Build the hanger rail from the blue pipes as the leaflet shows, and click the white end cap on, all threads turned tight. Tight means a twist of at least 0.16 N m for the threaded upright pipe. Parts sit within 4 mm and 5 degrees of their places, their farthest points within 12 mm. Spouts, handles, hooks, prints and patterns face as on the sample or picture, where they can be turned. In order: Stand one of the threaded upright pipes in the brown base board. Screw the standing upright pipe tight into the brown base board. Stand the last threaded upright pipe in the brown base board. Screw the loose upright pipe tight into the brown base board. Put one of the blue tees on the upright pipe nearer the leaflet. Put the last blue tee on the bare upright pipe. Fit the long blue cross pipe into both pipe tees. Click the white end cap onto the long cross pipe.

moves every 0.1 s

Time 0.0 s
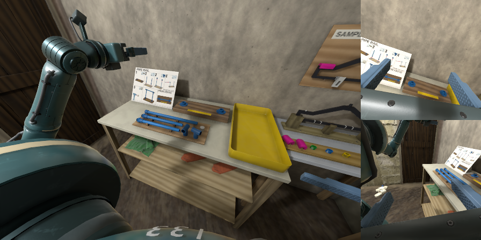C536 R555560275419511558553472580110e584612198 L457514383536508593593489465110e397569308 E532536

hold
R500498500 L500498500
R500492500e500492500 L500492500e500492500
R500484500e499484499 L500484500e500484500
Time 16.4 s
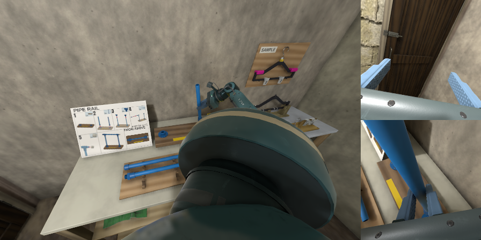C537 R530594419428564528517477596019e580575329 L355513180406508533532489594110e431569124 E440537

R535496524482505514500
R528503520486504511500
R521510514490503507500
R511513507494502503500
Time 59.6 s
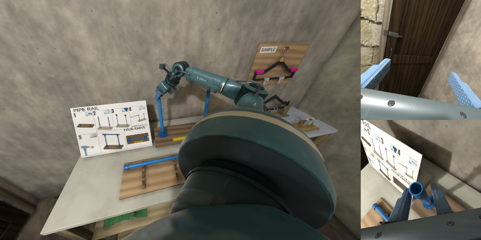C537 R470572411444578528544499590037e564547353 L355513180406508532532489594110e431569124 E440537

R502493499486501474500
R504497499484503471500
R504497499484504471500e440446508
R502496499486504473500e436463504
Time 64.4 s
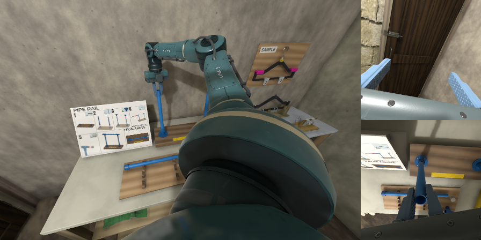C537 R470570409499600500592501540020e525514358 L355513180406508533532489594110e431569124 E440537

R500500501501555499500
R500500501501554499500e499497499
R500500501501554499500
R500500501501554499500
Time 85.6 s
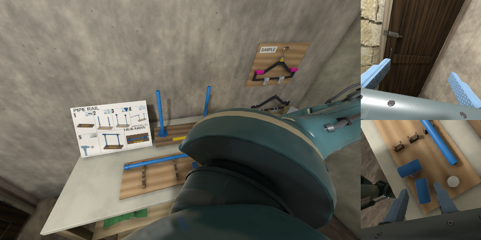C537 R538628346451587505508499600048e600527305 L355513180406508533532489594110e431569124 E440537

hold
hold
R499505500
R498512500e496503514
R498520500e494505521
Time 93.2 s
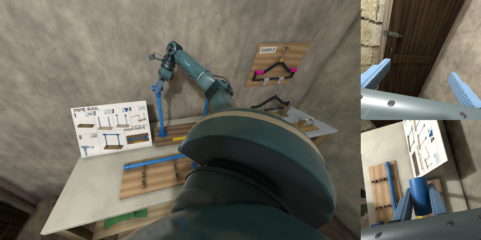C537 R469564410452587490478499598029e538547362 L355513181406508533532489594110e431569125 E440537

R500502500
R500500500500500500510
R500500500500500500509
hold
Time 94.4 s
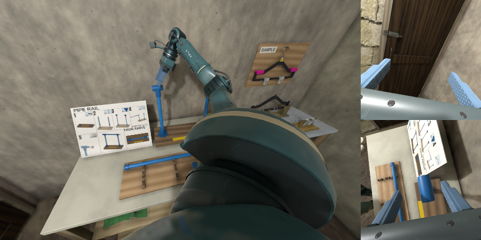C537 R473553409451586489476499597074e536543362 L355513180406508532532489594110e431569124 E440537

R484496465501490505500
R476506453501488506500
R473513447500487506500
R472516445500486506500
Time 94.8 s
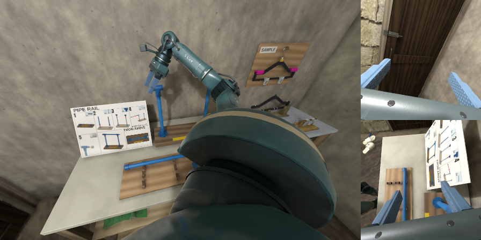C537 R462554388447582481459495591074e543546360 L355513180406508532532489594110e431569124 E440537

R474521447499487506500
R476526449498488506500
R480531452497489505500
R482536455496489505500
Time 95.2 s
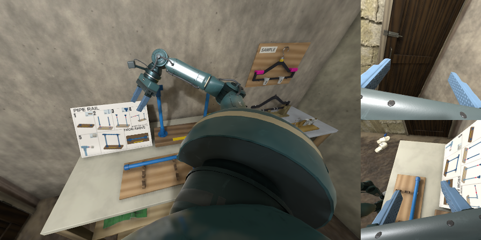C537 R452566366445578469444493583074e548548359 L355513180406508532532489594110e431569124 E440537

R485542456495490504500
R487544459494491504500
R488546459494491504500
R488548459495491503500
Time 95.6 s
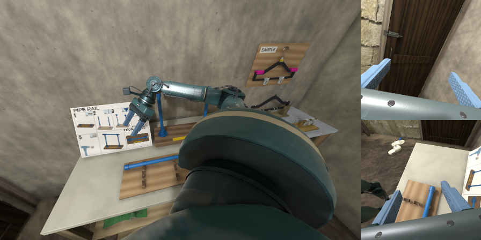C537 R447585349446572456433496575074e549552358 L355513180406508532532489594110e431569124 E440537

R488547460495492503500e492519499
R488546460495492503500e489521499
R488546460495492503500
R488546459495491503500
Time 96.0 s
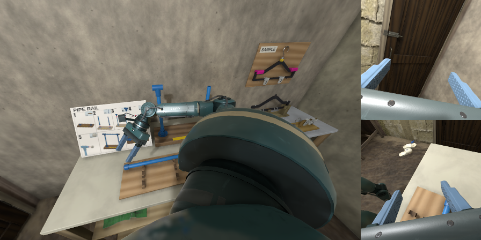C537 R441606331450566445425498566074e544562357 L355513180406508532532489594110e431568124 E440537

R489545461495492503500
R491540466495493503500
R494530474496494502500
R495519484
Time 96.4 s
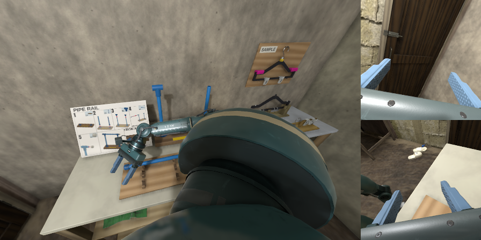C537 R438621318454561435418499558074e538574354 L355513180406508532532489594110e431568124 E440537

R497509492499499501500
hold
hold
hold
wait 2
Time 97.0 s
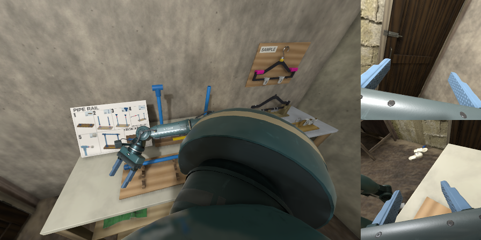C537 R437622317453560435418499558074e537576353 L355513180406508533532489594110e431568124 E440537

B500500494
B500500484
B501501472
B501501462
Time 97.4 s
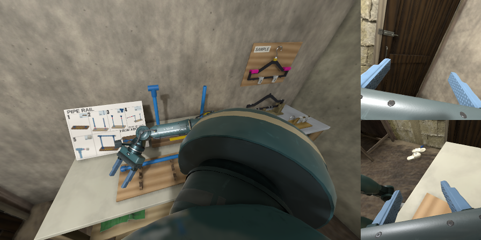C537 R437622317453560435418499558074e538576353 L355513180406508533532489594110e429568125 E440537

B501501452
B501501443
B502502435
B502502430
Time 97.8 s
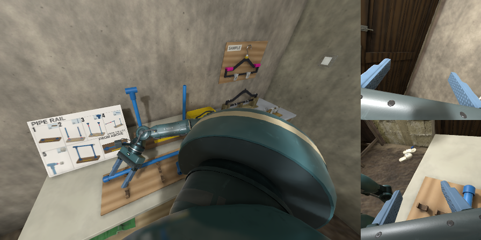C537 R437622317453560435418499558074e537576353 L355513180406508532532489594110e431568124 E440537

B502502426
B502502423
B502502420
B502502420
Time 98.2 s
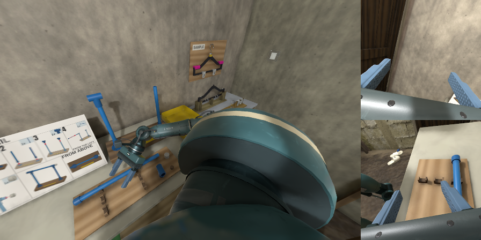C537 R437622317453560435418499558074e540576352 L355513180406508532532489594110e427568127 E440537

B502502424
B501501429
B501501433
B501501440
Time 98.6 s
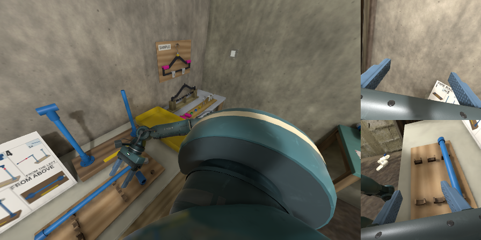C537 R437622317453560435418499558074e537576353 L355513180406508532532489594110e431568124 E440537

B502502448
B501501458
B501501469
B500500480
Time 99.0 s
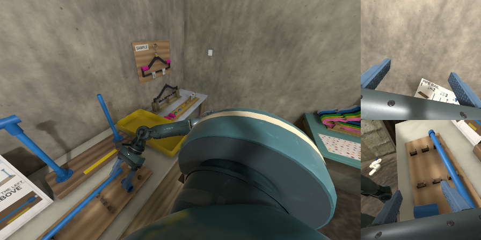C537 R437622317453560435418499558074e537576353 L355513180406508532531489594110e431568124 E440537

hold
hold
hold
hold
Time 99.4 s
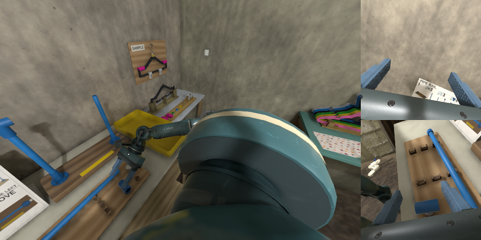C537 R437622317453560435418499558074e537576353 L355513180406508532532489594110e431568124 E440537

hold
E502500
E515500
E542499
E576497
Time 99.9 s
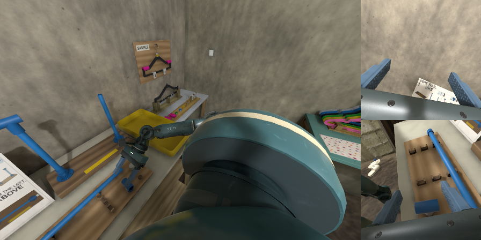C537 R442622320450560438422499562074e543576351 L352513189408508538537489592110e425568128 E443537

E607495
E628494
E635494
E626495
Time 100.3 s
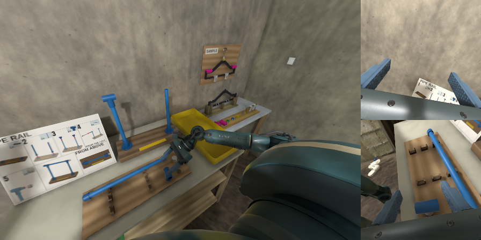C535 R492623338426560470461499592074e595577317 L349513266437508577577489563110e384569178 E472535

E604496
E571497
hold
hold
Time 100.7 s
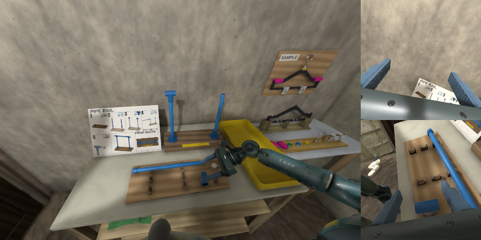C534 R531623335420560498497499600074e620577278 L372513319469508595594489531110e373569224 E493534

hold
hold
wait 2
R500501500
R500504500
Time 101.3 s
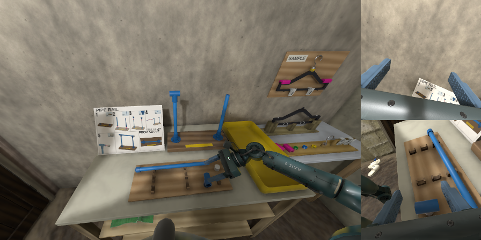C534 R533623335420560500499499600074e620577275 L374513322471508595595489530110e373569227 E494534

R501510500
R502519500500501500500
R502526501500502500500
R500528501
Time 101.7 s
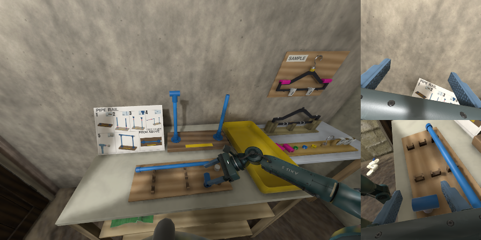C534 R533631335420560501500499600074e619580275 L374513322471508595595489530110e373569227 E494534

R499527500500501500500
R498525500
R497520500
R497514501
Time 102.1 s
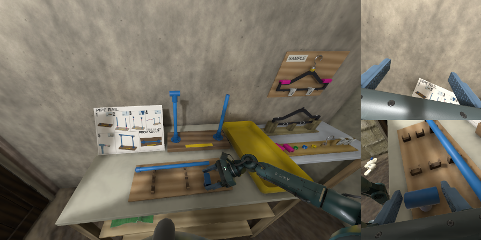C534 R532641335420560501501499600074e615585275 L374513322471508595595489530110e373569227 E494534

R498509500
R499504500
hold
hold
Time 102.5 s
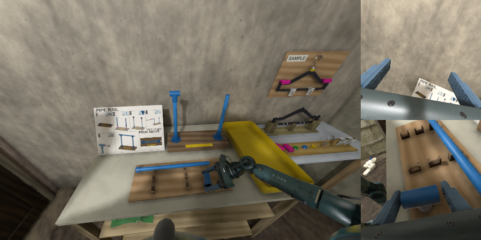C534 R532644335420560501501499600074e614586275 L374513322471508595595489530110e373569227 E494534

R500500500500500500460
R500500500500500500460
R500500500500500500460
R500500500500500500460
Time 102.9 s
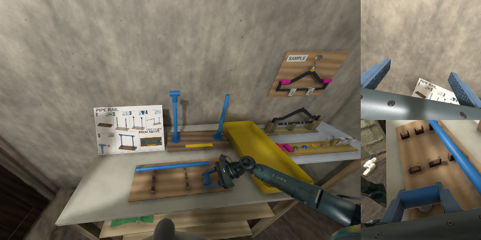C534 R532644335420560501501499600056e614586275 L374513322471508595595489530110e373569227 E494534

R500500500500500500460
R500500500500500500490
R500499500500500500490
R500494500500500500490
R500486500
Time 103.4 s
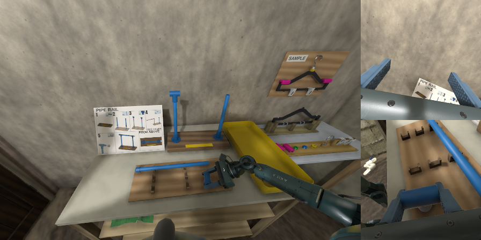C534 R532642335420560501501499600055e615586275 L374513322471508595595489530110e373569227 E494534

R500475501
R500465502500501500500
R503458507500503500500
R506456514499507499500
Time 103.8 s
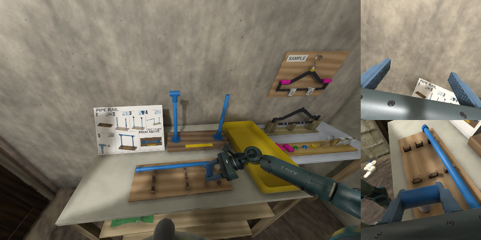C534 R533626337420560504505499600055e619579275 L374513322471508595595489530110e373569227 E494534

R510455524499512498500
R513455533499516498500
R516454539498518497500
R517456540498519497500
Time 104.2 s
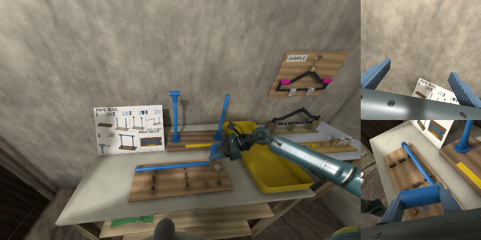C534 R538606351426564521528501596055e622571278 L374513322471508595595489530110e373569227 E494534

R518456541499521497500
R519455542499522497500
R519456543499522497500
R519457544500522498500
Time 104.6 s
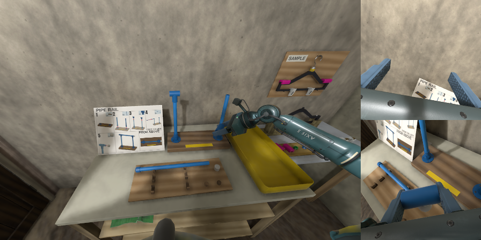C534 R546587369439567542557500582055e622564284 L374513322471508595595489530110e373569227 E494534

R520458545501523499500
R521459544501523500500
R522460544502523500500
R522461545503524501500
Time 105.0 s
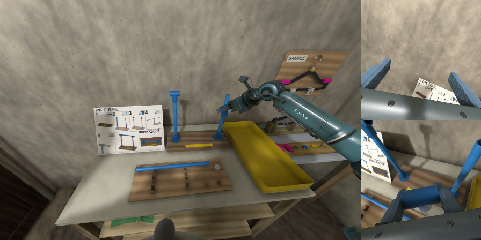C534 R555571386454566559579499562055e617559293 L374513322471508595595489530110e373569227 E494534

R522462547503525501500
R523463547504526501500
R523463546504526501500
R522466544504525501500
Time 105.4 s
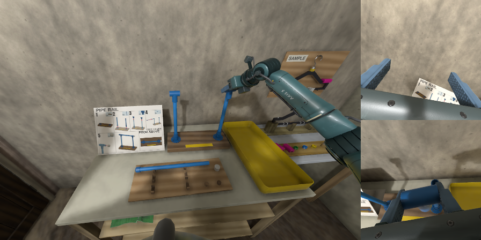C534 R566553408482561577597499524055e607552304 L374513322471508595595489530110e373569227 E494534

R517479537503519501500
R511495529502512501500
R506505519502506500500
R501509510
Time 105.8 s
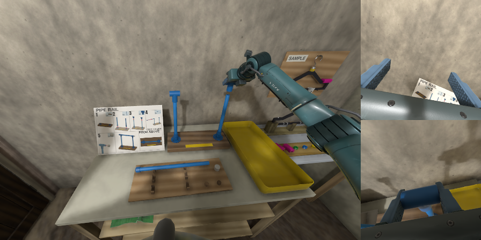C534 R570550419493559580600500508055e598548311 L374513322471508595595489530110e373569227 E494534

R499507503
R499503500500500500500
hold
hold
R501503500
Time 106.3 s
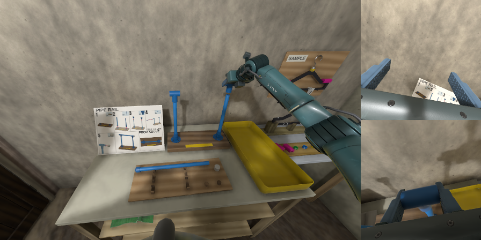C534 R570552420494559581600500508055e597549311 L374513322471508595595489530110e373569227 E494534

R501505500499500500500
R501508500
R500510500
R500511500
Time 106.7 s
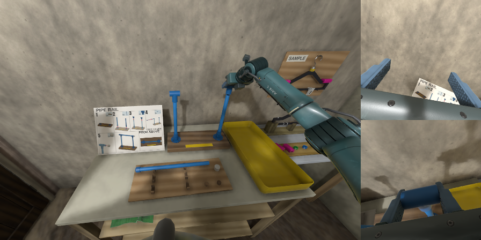C534 R570555420494560580600500508055e598550310 L374513322471508595595489530110e373569227 E494534

R500510500
R500510500
R500509500
R501510500
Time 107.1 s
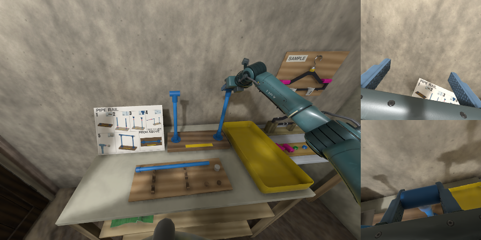C534 R570558420494559581600500508055e598552310 L374513322471508595595489530110e373569227 E494534

R501510501
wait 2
R500505500499500500500
hold
R501506501
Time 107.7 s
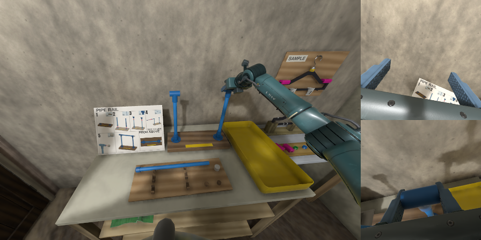C534 R570559420494559581600500508055e599553310 L374514322471508595595489530110e373569227 E494534

R501507501
R501510501
R501514501498500500500
R501518501497500499500
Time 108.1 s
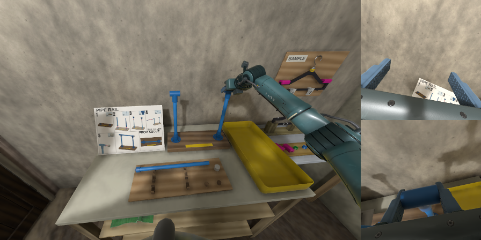C534 R570561420493559581600500508055e599553310 L374513322471508595595489530110e373569227 E494534

R501520501
R501520501497501499500
R501517501
R502518501
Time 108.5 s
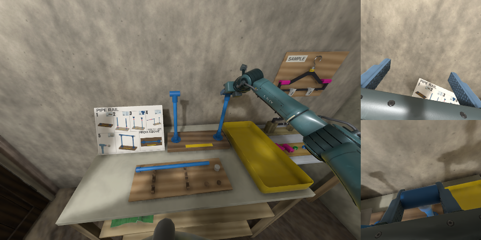C534 R570564420494560580600500508055e599555310 L374513322471508595595489530110e373569227 E494534

R502519501
hold
hold
R501511501497500500500 L504509505499500497460
R501505501498500500500 L509519508498499493460
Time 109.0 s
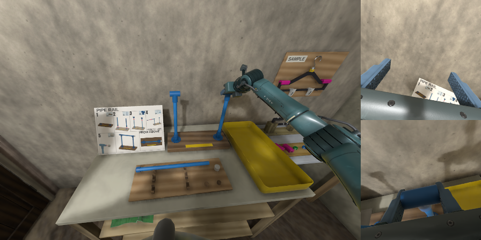C534 R570564420494559580600500508055e599555310 L374515322471508595595487530106e373570227 E494534

R501502500499500500500 L515535511496499487460
R501501500500500500510 L521548513494498482460
R500500500500500500509 L523556514493498479464
R501500500499500500519 L525559514493498478500
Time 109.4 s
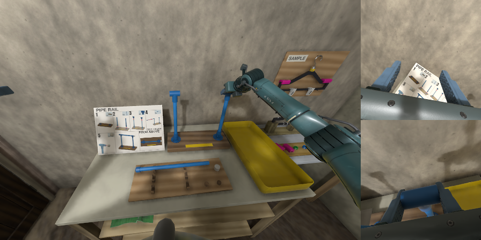C534 R570564420494559580600500508055e599555309 L382534327472523593588467534070e375574227 E494534

R501496496 L526559514491497478500e505511505
R501491491 L527558514489496478500e502505510
R500484484 L529556514488494478500e501502516
R496480478 L529556513486493479500e502504522
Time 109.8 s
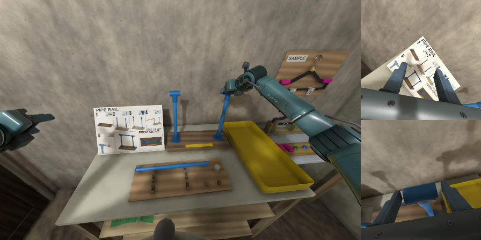C534 R571561417494560580600500508074e602553307 L392556332477541588574448544052e376577231 E494534

R484483478500499500500 L530556513484493479500e507510529
R470490480499498500500 L531556513482493479500e513517535
R454498484499497500500 L533556513481493479500e520522537
R444504487499497500500 L533555512480492480500e525524536
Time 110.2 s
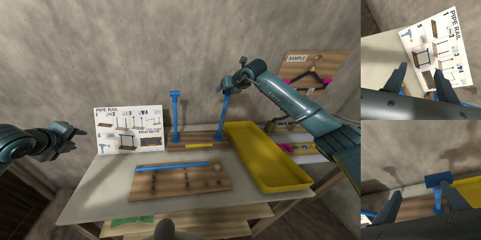C534 R558555407492560579599500510074e602553307 L407583338486570570547442567052e382584245 E494534

R440507490499497499500 L534553512480491481500e529523535
R440508491499496499500 L535552512480490482500e532522533
R442509493499496500500 L535551511480490483500
R441511495500497500500 L535551511479489484500
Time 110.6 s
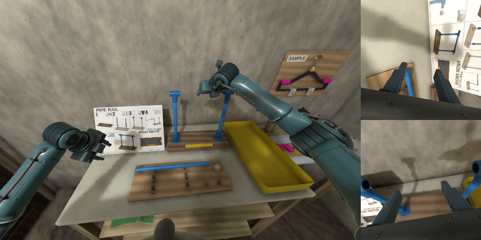C534 R533559403488561578599499515074e590554314 L422606343499590545521457588052e395593259 E494534

R441513498500497500500 L536550511479488485500
R441514500500497500500 L537549511479488486500
R444513500500497501500 L536547510479489486500
R448512500500497501500 L533544510481490487500
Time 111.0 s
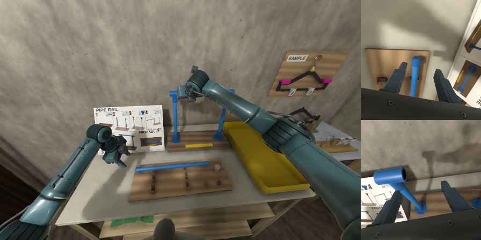C534 R510564403486562578598499519074e573556319 L435624348513597519500481598052e410598271 E494534

R463509501500498500500 L524532507486492491500
R477506500 L515520504491495494500
R490503500 L507509502496498497500
hold
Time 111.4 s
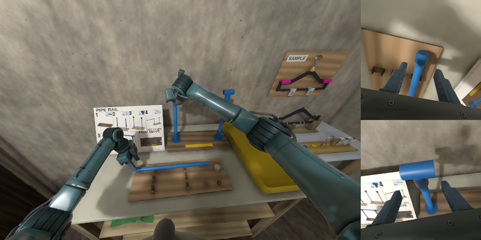C534 R496567403484562577598499521074e564556320 L445637350524597502489501599052e418598277 E494534

hold
R500500499
hold
L500500500
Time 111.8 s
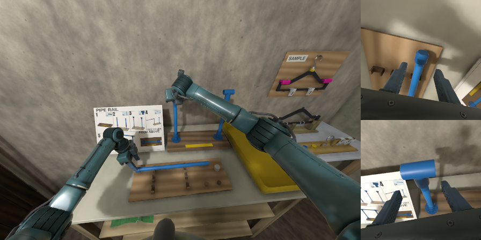C534 R496567403484561577598499521074e564556320 L445637350524597502489501599052e418598277 E494534

L500502500
L500507500
L500514500
L501520500
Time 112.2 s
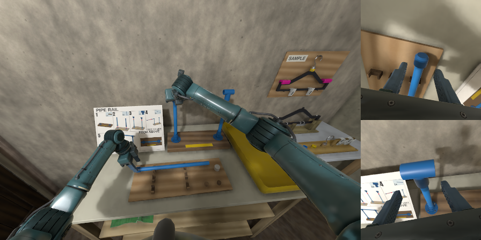C534 R496567403484562577598499521074e564556320 L445641350524597502489501599052e418598276 E494534

L501523499
L500522499
L499517500
L500512500
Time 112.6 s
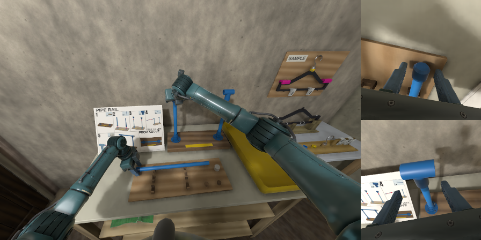C534 R496567403484562577598499521074e564556320 L445649350524597502489501599052e420600275 E494534

L500506500
L500502500
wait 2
R500500500500500500470 L500500500500500500460
L500500500500500500460
